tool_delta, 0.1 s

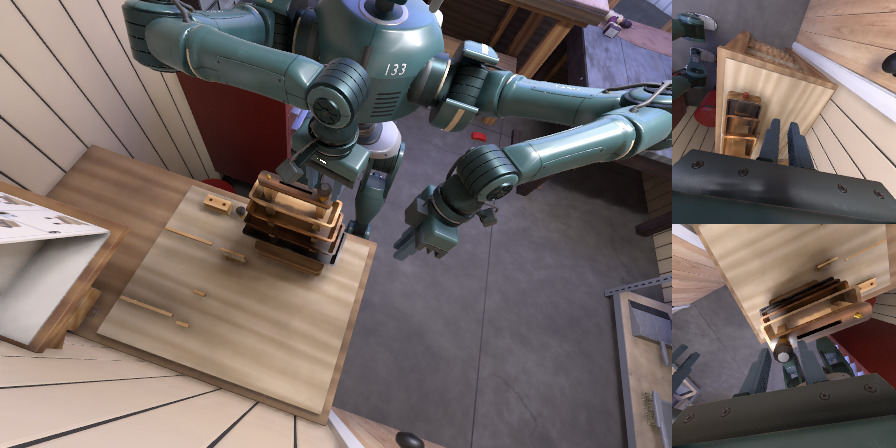R 36 466 293, 0 100 0, -87 0 49, 38. L 186 513 199, -29 93 -20, -17 -26 -95, 12. Base. Camera 828, 11 90 43, 99 -12 0

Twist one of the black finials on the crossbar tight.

R499502482500500499500 L499500500 B500500500
